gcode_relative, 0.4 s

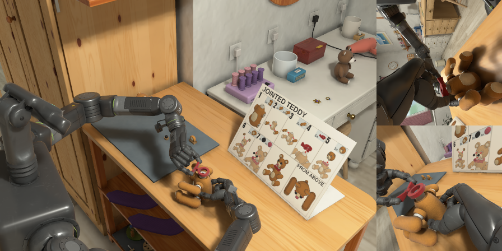R 550 16 41, -48 78 -40, 85 53 4, 28, tips 21 18 124, 15 77 126, 7 45 63, -10 43 56, -22 42 51. L 523 57 125, 42 -64 -64, 84 54 1, 32, tips 15 -13 125, 15 -76 125, 7 -45 64, -10 -43 57, -22 -42 52. Base. Camera 27 -764 1028, 40 69 -61, 86 -51 -1

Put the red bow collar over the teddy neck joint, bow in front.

T1 G91 G1 X0.0 Y0.0 Z0.0 A0.0 B0.0 C0.0 S13.2
T2 G91 G1 X-1.5 Y0.5 Z-3.0 A-1.4 B0.5 C-0.8 S16.1
T2 M100 (thumb) 0.1 -6.7 -1.4
T2 M100 (index) 0.3 6.2 -1.6
T2 M100 (middle) 0.0 0.4 -0.1
T2 M100 (ring) 0.1 -1.0 -0.9
